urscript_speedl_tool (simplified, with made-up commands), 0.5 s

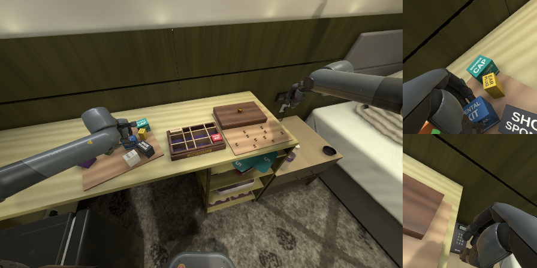R 430 419 592, -1 100 -1, 2 1 100, 13, tips 17 32 124, 25 62 125, 6 62 124, -13 40 66. L -328 497 444, 0 100 0, 30 0 -95, 35, tips 16 -19 124, 26 -71 125, 6 -71 125, -13 -40 66. Base. Camera 560, 0 73 69, 100 0 0

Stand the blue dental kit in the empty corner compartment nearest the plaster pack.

right: speedl(in_tool([0.000, 0.000, 0.000, 0.00, 0.00, 0.00]), a=5)
right: rq_move(220)
right: set_thumb([0.000, 0.000, 0.000])
right: set_index([0.000, 0.000, 0.000])
right: set_middle([0.000, 0.000, 0.000])
right: set_ring([0.000, 0.000, 0.000])
left: speedl(in_tool([0.000, 0.000, -0.054, 0.00, 0.00, 0.00]), a=5)
left: rq_move(205)
left: set_thumb([0.002, -0.013, -0.003])
left: set_index([0.000, 0.011, -0.001])
left: set_middle([0.000, 0.010, -0.003])
left: set_ring([0.000, 0.000, -0.011])
set_base([0.000, 0.000, 0.000])
